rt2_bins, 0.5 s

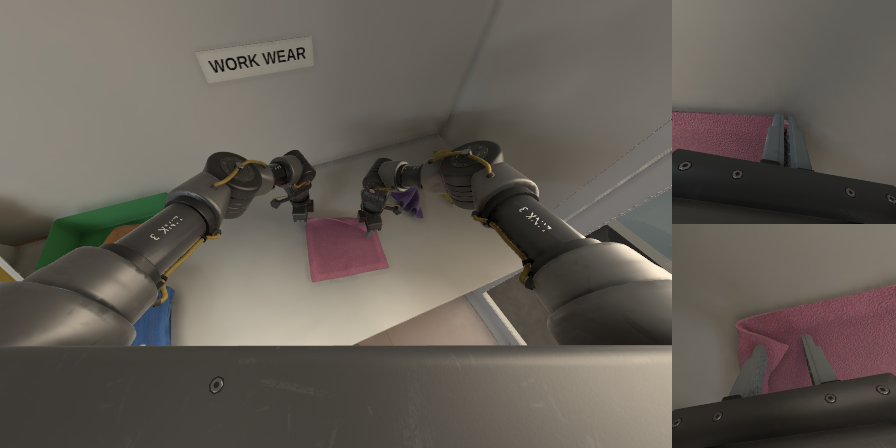R 587 -121 27, 5 1 -100, -98 -18 -5, 42. L 620 124 28, 0 0 -100, 100 0 0, 3. Base. Head 0 56. Camera 121 -1 747, 56 0 -83, 0 -100 0

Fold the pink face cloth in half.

0 129 128 121 127 135 128 158 128 128 128 128 128 128 254 128 128 128 128 128
